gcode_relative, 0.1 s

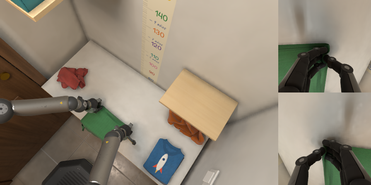R 674 -130 32, 37 1 -93, -93 0 -37, 0, tips 0 -6 142, 23 3 144, 0 12 147, -23 5 144. L 675 129 32, 37 -1 -93, 93 -1 37, 0, tips 0 5 142, 23 -3 144, 0 -13 148, -23 -1 144. Base. Camera 568 -286 1176, 28 21 -94, 62 -79 1

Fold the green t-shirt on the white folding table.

T1 G91 G1 X0.7 Y-0.3 Z-0.7 A0.0 B0.0 C0.0 S0.0
T2 G91 G1 X0.8 Y-0.1 Z-0.6 A0.0 B0.0 C0.0 S0.5
M100 (base) 17.5 0.8 0.0
